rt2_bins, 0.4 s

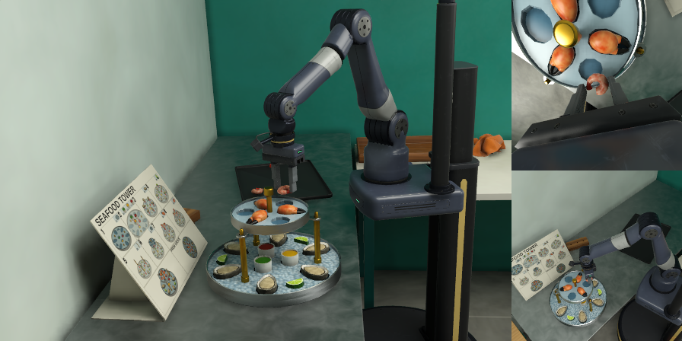R 425 267 224, -1 -1 -100, 72 -69 0, 43. Base. Camera 588 1719 761, -6 -95 -32, -99 8 -7

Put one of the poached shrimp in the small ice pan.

0 133 141 127 129 127 131 165 128 128 128
